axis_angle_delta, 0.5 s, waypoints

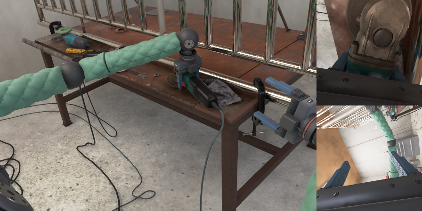R 740 -397 239, 12 98 17, -12 18 -98, 95. L 978 100 36, 5 13 -99, 96 -28 1, 69. Camera 81 -756 678, 55 66 -51, 72 -69 -11

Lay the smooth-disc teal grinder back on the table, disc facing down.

right position: -0.1 0.1 0.1; rotation: -0.87 0.30 0.39 0.1
left position: 0.2 0.0 -0.1; rotation: 0.54 0.83 0.16 1.2; gripper: 5.9
